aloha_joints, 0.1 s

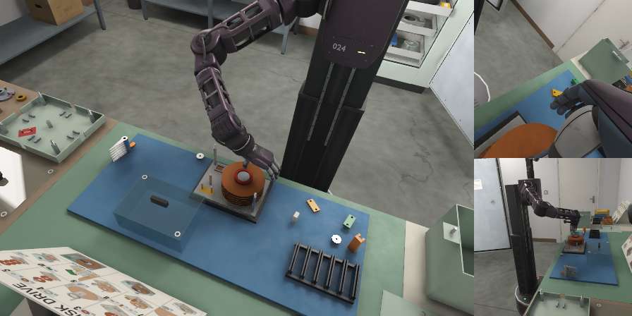R joints 53 49 -76 90 106 -63 -77, 418 -136 110, -3 4 -100, -25 97 4, 74, tips 21 -8 103, 17 78 106, 4 78 105, -10 78 102, -24 79 90. Torso joints 826. Base. Camera 987 -19 799, -63 -22 -74, -37 93 5
[0.929, 0.847, -1.326, 1.565, 1.849, -1.101, -1.352, 0.91, 0.021, -0.008, 0.103, 0.017, 0.078, 0.106, 0.004, 0.078, 0.105, -0.010, 0.078, 0.102, -0.024, 0.079, 0.090, 0.826, 0.000, 0.000, 0.000]

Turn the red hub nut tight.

[0.957, 0.754, -1.319, 1.451, 1.853, -1.131, -1.366, 0.80, 0.017, 0.001, 0.104, 0.018, 0.078, 0.106, 0.004, 0.079, 0.105, -0.010, 0.078, 0.102, -0.024, 0.079, 0.090, 0.826, 0.000, 0.000, 0.000]
